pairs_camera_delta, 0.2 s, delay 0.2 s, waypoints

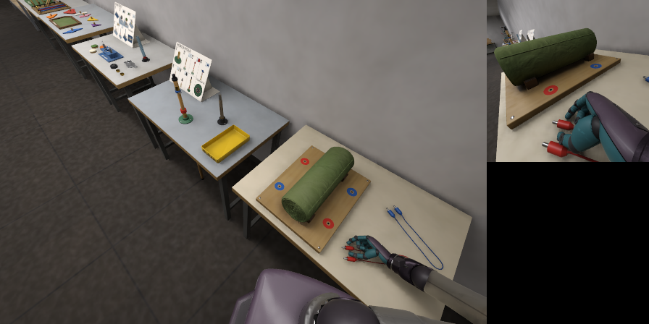R 441 353 843, -70 37 61, 13 -78 61, 16, tips 16 25 125, 15 68 125, 6 44 74, -10 40 66, -21 39 60. Base. Camera 895, 0 -62 -79

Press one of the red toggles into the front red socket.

position x=-1 y=+3 z=+4 rotation rx=+0.0 ry=+0.3 rz=-0.2 grip=-10 thumb thumb_x=-1 thumb_y=+7 thumb_z=-1 index index_x=+0 index_y=-4 index_z=+0 middle middle_x=+0 middle_y=+0 middle_z=-1 ring ring_x=+0 ring_y=+0 ring_z=-1 little little_x=+1 little_y=+0 little_z=-1 | base forward=+0 left=+0 turn_left=+0.0
